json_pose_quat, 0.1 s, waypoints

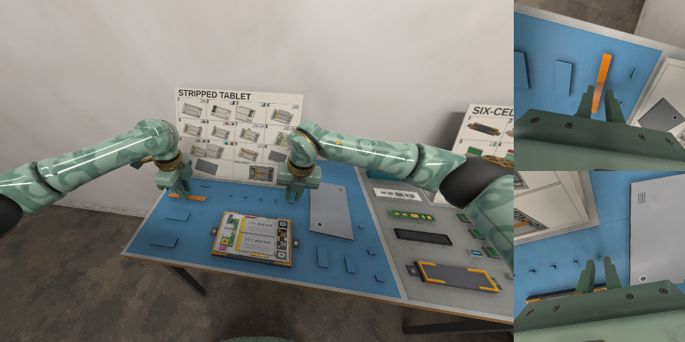R 503 -111 858, 1 0 -100, -15 -99 0, 18. L 524 229 856, 0 -1 -100, 99 -15 0, 21. Base. Head 0 45. Camera 184 0 1290, 71 0 -71, 0 -100 0
{"right": {"position": [0.503, -0.111, 0.858], "rotation": [0.001, -0.997, 0.073, -0.003], "gripper": 0.018}, "left": {"position": [0.524, 0.229, 0.856], "rotation": [0.004, 0.759, 0.651, -0.003], "gripper": 0.021}, "base": [0.000, 0.000, 0.000], "head": [-0.002, 0.785]}

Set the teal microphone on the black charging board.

{"right": {"position": [0.503, -0.111, 0.852], "rotation": [-0.001, -0.997, 0.078, 0.000]}, "left": {"position": [0.525, 0.230, 0.856]}, "head": [-0.004, 0.785]}
